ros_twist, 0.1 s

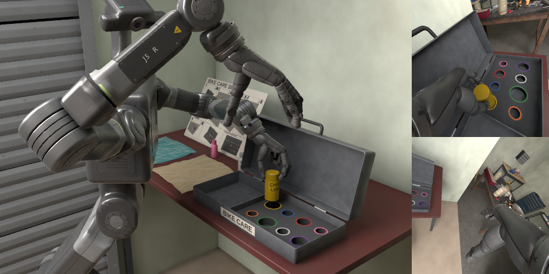R 316 -449 487, 0 0 -100, 100 0 0, 96, tips 15 -12 123, 21 106 124, 4 106 125, -13 107 122, -28 104 102. L 433 76 131, -7 -34 -94, -98 19 0, 37, tips 16 -20 124, 24 -72 125, 6 -72 125, -10 -43 56, -22 -42 51. Base. Camera 206 -1221 736, 1 94 -34, 100 -2 -2

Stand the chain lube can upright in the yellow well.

right_twist: {linear: {x: 0.000, y: 0.000, z: 0.000}, angular: {x: 0.00, y: 0.00, z: 0.00}}
right_gripper: {position: 0.096}
right_thumb: {thumb_x: 0.000, thumb_y: 0.000, thumb_z: 0.000}
right_index: {index_x: 0.000, index_y: 0.000, index_z: 0.000}
right_middle: {middle_x: 0.000, middle_y: 0.000, middle_z: 0.000}
right_ring: {ring_x: 0.000, ring_y: 0.000, ring_z: 0.000}
right_little: {little_x: 0.000, little_y: 0.000, little_z: 0.000}
left_twist: {linear: {x: 0.009, y: -0.014, z: -0.036}, angular: {x: 0.00, y: 0.00, z: 0.00}}
left_gripper: {position: 0.022}
left_thumb: {thumb_x: 0.000, thumb_y: 0.000, thumb_z: 0.000}
left_index: {index_x: 0.000, index_y: 0.000, index_z: 0.000}
left_middle: {middle_x: 0.000, middle_y: 0.000, middle_z: 0.000}
left_ring: {ring_x: 0.000, ring_y: 0.000, ring_z: 0.000}
left_little: {little_x: 0.000, little_y: 0.000, little_z: 0.000}
cmd_vel: {linear: {x: 0.000, y: 0.000}, angular: {z: 0.00}}
